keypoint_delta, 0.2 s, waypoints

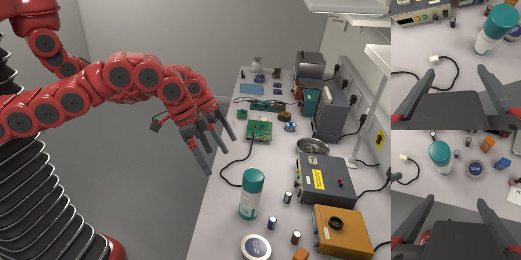R 34 473 567, 39 92 -2, -7 1 -100, 80. L 119 570 769, 50 82 -29, -41 -7 -91, 80. Camera 1601, 0 55 83, 100 0 0

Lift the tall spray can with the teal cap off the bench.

R512502525509494502516493502 L486544458534475491534469491
